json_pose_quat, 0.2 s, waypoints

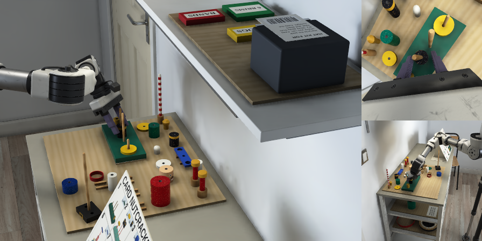R 720 34 67, 35 -36 -87, -72 -69 0, 47. Base. Camera 351 -1685 1044, 28 83 -48, 95 -32 -1
{"arm": {"position": [0.720, 0.034, 0.067], "rotation": [0.100, 0.889, -0.379, 0.238], "gripper": 0.047}, "base": [0.000, 0.000, 0.000]}

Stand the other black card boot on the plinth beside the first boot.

{"arm": {"position": [0.714, 0.043, 0.112], "rotation": [0.102, 0.889, -0.377, 0.239]}, "base": [-0.001, 0.000, 0.000]}
